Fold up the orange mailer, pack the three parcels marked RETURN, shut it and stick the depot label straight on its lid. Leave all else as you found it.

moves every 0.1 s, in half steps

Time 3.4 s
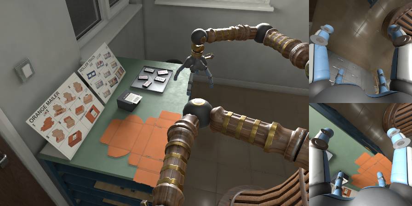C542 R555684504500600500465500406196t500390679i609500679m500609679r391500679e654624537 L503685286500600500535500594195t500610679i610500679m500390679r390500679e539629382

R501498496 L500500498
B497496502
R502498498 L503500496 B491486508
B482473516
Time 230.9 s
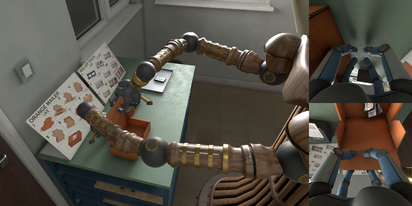C542 R452677446444581518424458450028t500476679i523500679m500523679r477500679e548628520 L435729446524592531413535464035t500527679i527500679m500473679r472500679e501654359

R509514497511500530500t500508496i489500494m500489494r511500494
R509508497511500532500t500513492i480500488m500480488r520500488e507510509
R509510495511500532500t500515492i477501486m500477486r523500486e507512509 Le505496521
R509508497510500534500t500512493i479502487m501480487r520500487e503516505
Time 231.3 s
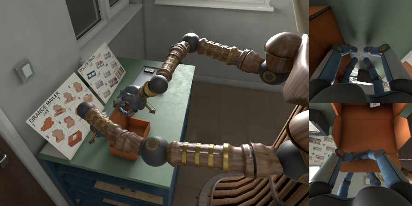C542 R453679446426563524436445446012t500485674i514496674m498516675r484501675e550630523 L435729446524592531414535464034t500527679i527500679m500473678r472500679e501653360

R509508497510500534500t500511494i483504490m502479487r521499487
R509508497510500534500i486505491m502480487
R509508497510500534500t500508495i487505493m502481488r519498488 Lm500499500
R509508497510500534500i488506493m502483489r518498489 Lm500498501
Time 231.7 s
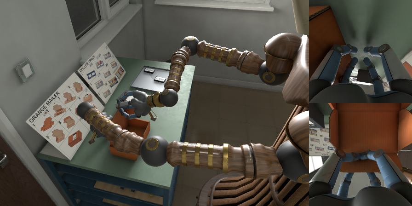C542 R454680445413541527451435442010t500486674i513496673m499515674r485501675e551635523 L435729446525592531414535464034t500527679i527500679m499474678r472500679e501654360

R507508497511500532500t500507496i489506494m501483490r517498490e493520491
R504504499507500519500i490507494m501484490 Lm501498501
R502500498503500509500r516498490
Rt500506496i491507495m501485491
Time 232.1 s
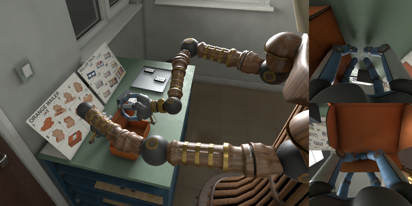C542 R455680445409530528459432439010t500486674i513496674m499515675r485500675e550637522 L435729446525592531414535464035t500527679i527500679m499473679r472500679e501653360

Rt500504497i494504496m501489493r512499493
R500492500t500502499i498502499m500496498r504500498 Lm502499500
R502488498502500500500t500499500i501500500m500501500r499500500
R504484499t500499500m500501500r499500500
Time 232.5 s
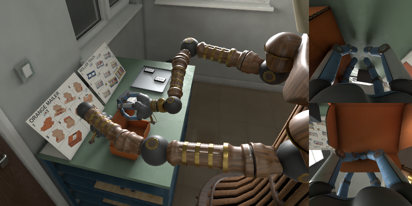C542 R455679445409530528459433439013t500485674i514496673m498517676r482501676e550637522 L435729446525592531414535464035t500527679i527500679m500472679r472500679e501653360

R504484499500500500500t500498500i503500500m501501499r499499499
R504484499t500497500i503501500m501501499r499499499
R504484499t500492502i509501502m502507501r495499500
R504484499t500486504i515503504m502513503r489499502
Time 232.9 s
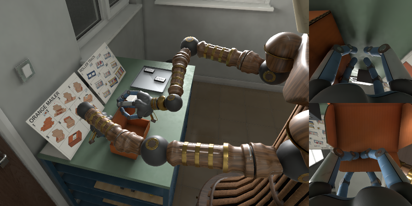C542 R456676445409531528458432439022t500479675i519496674m498521676r478501676e550635523 L435729446525592531414535464035t500527679i527500679m501472679r472500679e501653360

R505486497500500500500t500487504i514504505m503512503
R507484495t500483504i519505505m502517503r485499503
R509480495500500498500t500486501i517503502m501514501r486499501e496486497
R511478496t500492501i510501501m500509501r490500501 Lm499501500
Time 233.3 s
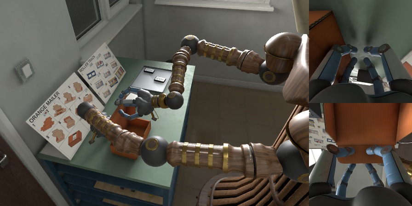C542 R457672445409532528457433439059t500460679i540501679m501539679r462500678e550633523 L435729446524592531413535464035t500527679i527500679m501472679r472500679e501653360

R511476496500500498500
R511474498i500499500
R511474498498502498500t500497500i502499500m499503500r497500500
R509476495499500496500t500492500i507500500m499508500r492500500
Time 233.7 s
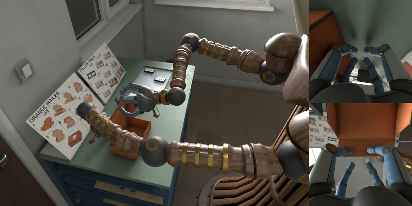C542 R459667444410534529456433440064t500458679i542500679m500542679r458500679e550630523 L435729446524592531413535464035t500527679i527500679m500473679r472500679e501654360

R507474495i507500500r492500500e502484502
R504472499498500498500m500506500e502480500
R502472498
R502472498500500498500
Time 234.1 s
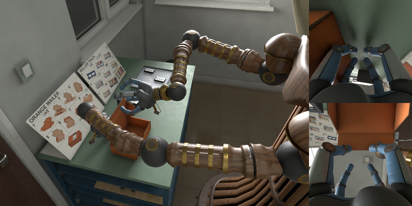C542 R460662444411536528455434440078t500451679i548500679m500549679r451500679e551626523 L435729446524592531413535464035t500527679i527500679m500473679r472500679e501654360

R500470500501500496500t500498500i502500500m500502500r498500500
R491474503499500496500t500494500i506500500m500506500r494500500
R479476505
R470484509498500498500
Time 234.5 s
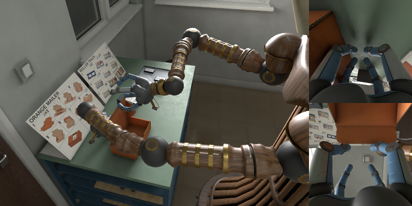C542 R456656445412538528453435441088t500446679i553500679m500554679r446500679e551624523 L435729446524592531413535464035t500527679i527500679m500473679r472500679e501654359

R466488510499500496500e498496498
R466490510e498492498
R470488509500500498500
R483494505
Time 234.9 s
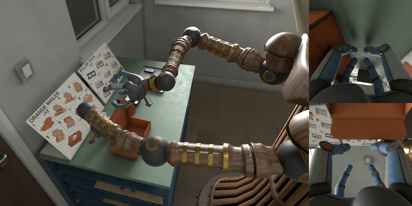C542 R449655447413541528451436441090t500446679i554500679m500554679r445500679e551622523 L435729446524592531413535464035t500527679i527500679m500473679r472500679e501653360

hold
R502498498
hold
R504498499
R510508504
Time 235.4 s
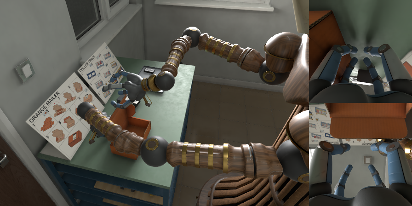C542 R449655447413541528451436441090t500446679i554500679m500555679r445500679e551622523 L435729446524592531413535464035t500527679i527500679m500473679r472500679e501653360

R517516507500502502500 L505498497
R524518502
R527516494501500504500
R528516491503500505500i502498500
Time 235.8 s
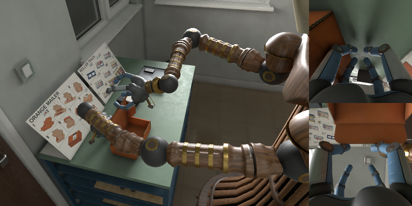C542 R452658448413540528452435442090t500446679i553502679m500555679r445500679e552625525 L435729446524592531413535464035t500527679i527500679m500473679r472500679e501653359

R526518490503500505500e498510500
R524522490503500505500i504495500e496512497 L504498499i501499500
R524524492503502505500e493514493
R521526493t500499500i506494501 Li502499501
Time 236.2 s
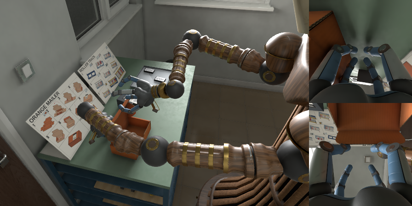C542 R458661446411536528454434441089t500446679i551503678m500555679r445500679e552627525 L436729446524592531413535464035t500527679i526501678m500473679r472500679e501653360

R519528493502500502500i506494501
R517530495t500498500i507493501
R517530495t500499500i507493501 Li501499500
R515530494
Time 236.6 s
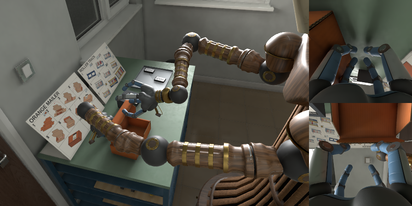C542 R462668445410535528455433441090t500445679i555500678m500555679r445500679e552631525 L436729446525592531413535464035t500527679i528501679m500473679r472500679e501653360

R513530494t500501500i505495501e493512493 Li501498500
R511530496
R509528497
R504518499i503498501
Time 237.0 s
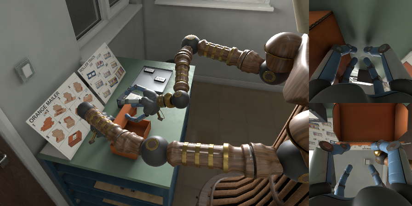C542 R464674444410534528455433441090t500445679i556499679m500555679r445500679e551634524 L436729446524592531413535464035t500527679i528500679m500473679r472500679e501653360

hold
Ri502498501 Li500499500
hold
R500502500500502498500
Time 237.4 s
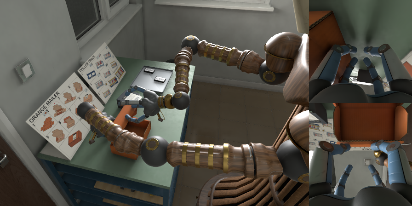C542 R465675444411535529455433441089t500446679i556499679m500555679r445500679e551634524 L436729446524592531413535464035t500527679i528500679m500473679r472500679e501653360

R494500501498502486500t500499500
R489498504494502473500i502498500
R489498504491500468500e503488505
R491502503489500468500e501488504
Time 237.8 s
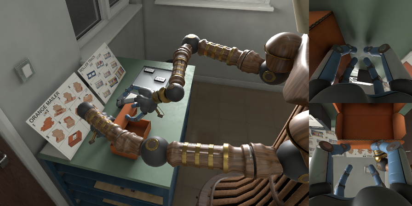C542 R463675445419553527442440445089t500446679i556499679m500555679r445500679e552633524 L436729446524592531413535464035t500527679i527499679m500473679r472500679e501653360

R494504501489500468500i501499500e498494500
R496506499490500466500
R500512498490500466500 Li500500501
R502514498489500468500i501499501
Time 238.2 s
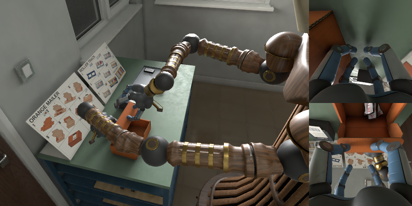C542 R463678445436574522428452449089t500446679i555499679m500555679r445500679e551632524 L436729446524592531413535464035t500527679i528499679m500473679r472500679e501653360

R504516499489500468500t500498500i501499501e493506493 Li500501500
R506516499491500470500e491504490
R504510499495500483500
Ri502499501
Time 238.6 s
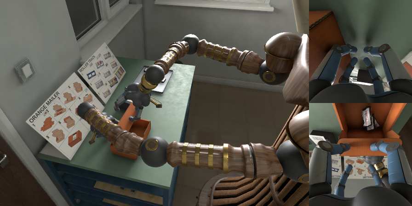C542 R464681444450585517421462452091t500445679i554500679m500555679r445500679e550632523 L436729446524592531413535464035t500527679i527500679m500473679r472500679e501653359

hold
Rt500500501i503499501
hold
R502504500499500496500
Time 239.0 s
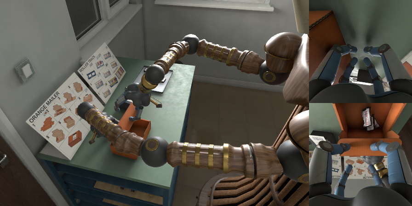C542 R464681444450585516421463452090t500445679i554499679m500555679r445500679e550632523 L436729446524592531413535464035t500527679i528500679m500473679r472500679e501653359

R502510500495500483500
R502516498492500472500i503500500
R502518498491500468500
R504522499490500466500
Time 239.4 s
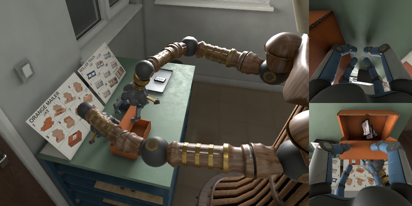C542 R465684444467594511415475454090t500445679i555500679m500555679r445500679e548634520 L436729446524592531413535464035t500527679i528500679m500473679r472500679e501653359

R509526497489500468500e484512477
R511530496491500470500t500500499
R513532496492500472500
R513534496494500475500
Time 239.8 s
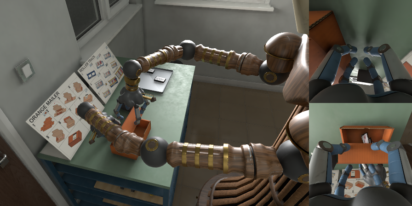C542 R468691443493600502411494455090t500445679i557499679m500555679r445500679e545637516 L436729446524592531413535464035t500527679i528500679m500473679r472500679e501653359

R515536496495500479500i500500501
R515536496498500488500i499500500
R515536496i499501500
R515536496503500505500i498501500
